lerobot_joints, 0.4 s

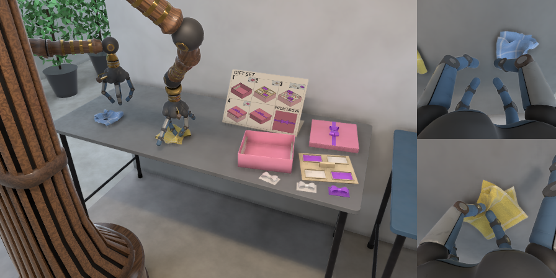R joints 53 51 -127 77 51 -53 -34, 535 -266 27, 0 0 -100, 8 100 0, 7, tips 0 -16 179, 146 0 157, 0 10 180, -146 0 157. L joints 48 29 -95 89 29 -86 -4, 555 90 138, 0 0 -100, -64 77 0, 54, tips 0 37 179, 37 0 179, 0 -37 179, -36 0 178. Torso joints 681. Base. Camera -677 -1068 858, 76 39 -52, 45 -89 -3
{"right_j1.pos": 53.2, "right_j2.pos": 51.3, "right_j3.pos": -127.0, "right_j4.pos": 77.1, "right_j5.pos": 50.6, "right_j6.pos": -53.4, "right_j7.pos": -34.4, "right_grip.pos": 4, "right_thumb_x.pos": 0.0, "right_thumb_y.pos": -16.3, "right_thumb_z.pos": 179.2, "right_index_x.pos": 146.3, "right_index_y.pos": 0.0, "right_index_z.pos": 157.1, "right_middle_x.pos": 0.2, "right_middle_y.pos": 10.2, "right_middle_z.pos": 179.7, "right_ring_x.pos": -145.7, "right_ring_y.pos": 0.0, "right_ring_z.pos": 157.4, "left_j1.pos": 48.4, "left_j2.pos": 28.6, "left_j3.pos": -95.4, "left_j4.pos": 88.9, "left_j5.pos": 28.5, "left_j6.pos": -86.2, "left_j7.pos": -4.2, "left_grip.pos": 28, "left_thumb_x.pos": 0.0, "left_thumb_y.pos": 36.7, "left_thumb_z.pos": 178.8, "left_index_x.pos": 36.9, "left_index_y.pos": -0.1, "left_index_z.pos": 179.0, "left_middle_x.pos": 0.0, "left_middle_y.pos": -36.7, "left_middle_z.pos": 179.0, "left_ring_x.pos": -36.3, "left_ring_y.pos": 0.3, "left_ring_z.pos": 178.4, "t1.pos": 680.9, "forward.pos": 0.0, "left.pos": 0.0, "turn_left.pos": 0.0}

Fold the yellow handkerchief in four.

{"right_j1.pos": 53.2, "right_j2.pos": 51.4, "right_j3.pos": -127.0, "right_j4.pos": 77.2, "right_j5.pos": 50.7, "right_j6.pos": -53.3, "right_j7.pos": -34.4, "right_grip.pos": 0, "right_thumb_x.pos": 0.0, "right_thumb_y.pos": -6.9, "right_thumb_z.pos": 178.5, "right_index_x.pos": 146.0, "right_index_y.pos": 0.0, "right_index_z.pos": 156.6, "right_middle_x.pos": 0.2, "right_middle_y.pos": 1.2, "right_middle_z.pos": 179.5, "right_ring_x.pos": -145.8, "right_ring_y.pos": 0.0, "right_ring_z.pos": 157.3, "left_j1.pos": 48.4, "left_j2.pos": 28.6, "left_j3.pos": -95.4, "left_j4.pos": 88.9, "left_j5.pos": 28.5, "left_j6.pos": -86.2, "left_j7.pos": -4.2, "left_grip.pos": 28, "left_thumb_x.pos": 0.0, "left_thumb_y.pos": 36.7, "left_thumb_z.pos": 178.9, "left_index_x.pos": 36.8, "left_index_y.pos": -0.2, "left_index_z.pos": 179.0, "left_middle_x.pos": -0.2, "left_middle_y.pos": -37.3, "left_middle_z.pos": 179.0, "left_ring_x.pos": -36.6, "left_ring_y.pos": 0.3, "left_ring_z.pos": 178.5, "t1.pos": 680.9, "forward.pos": 0.1, "left.pos": 0.0, "turn_left.pos": 0.0}
